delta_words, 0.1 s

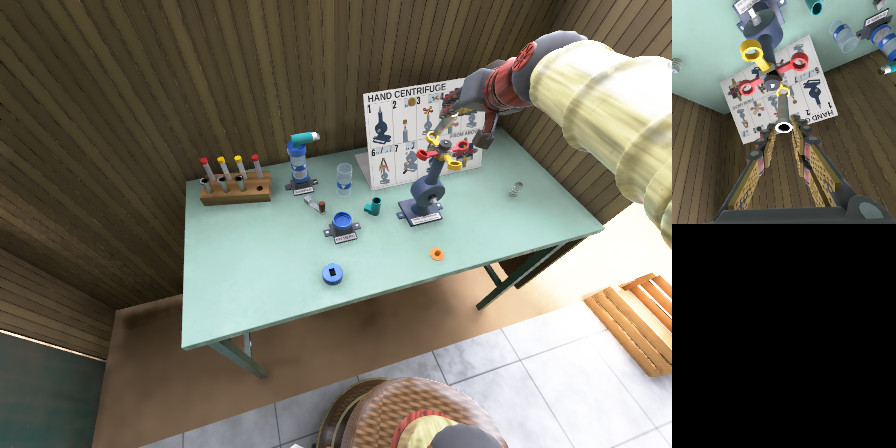R 264 358 574, -2 66 75, -98 -14 10, 26. Base. Camera 714, 0 81 59, 100 0 0

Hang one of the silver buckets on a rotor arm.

R left 1 down 4 away 1 tipaway 0 close 6 B500500500
